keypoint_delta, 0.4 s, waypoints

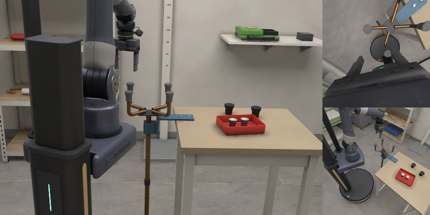R -139 365 1540, 0 100 -1, 93 0 -37, 80. Base. Camera 592, 1 33 94, 100 -3 0

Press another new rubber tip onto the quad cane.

done
